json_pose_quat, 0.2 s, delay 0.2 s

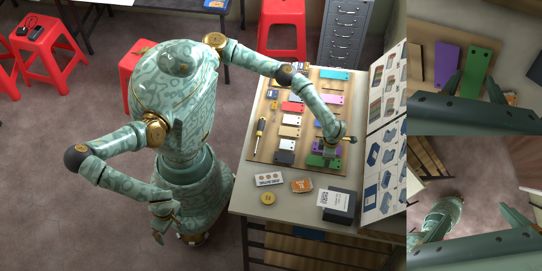R 317 -474 228, 0 0 -100, 0 -100 0, 110. L 655 151 47, 0 0 -100, 29 -96 0, 56. Base. Camera 871 -901 1701, -36 45 -82, 85 51 -9
{"right": {"position": [0.317, -0.474, 0.228], "rotation": [0.000, 1.000, 0.000, 0.000], "gripper": 0.110}, "left": {"position": [0.655, 0.151, 0.047], "rotation": [0.001, -0.989, -0.146, 0.000], "gripper": 0.056}, "base": [0.000, 0.000, 0.000]}

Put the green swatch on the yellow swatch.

{"left": {"position": [0.656, 0.150, 0.035]}}
